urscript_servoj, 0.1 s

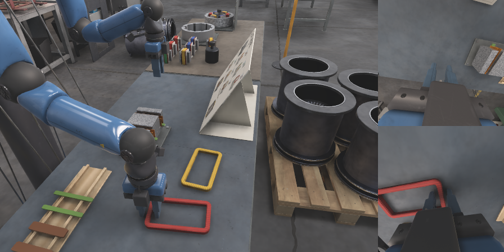R joints 20 13 69 0 -82 71, 480 -358 13, 0 0 -100, -100 2 0, 30. L joints -11 -1 113 0 -113 4, 413 148 166, 0 0 -100, -13 -99 0, 25. Torso joints 800. Base. Camera 640 -744 583, -10 79 -60, 99 11 -3
servoj([0.3417, 0.2216, 1.2048, -0.0012, -1.4284, 1.2459]) # right
rq_move(175) # right
servoj([-0.1985, -0.0115, 1.9791, 0.0030, -1.9699, 0.0646]) # left
rq_move(187) # left
set_torso([0.800])
set_base([0.000, 0.000, 0.0000])

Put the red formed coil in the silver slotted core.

rq_move(250) # right
set_base([0.000, 0.000, 0.0001])
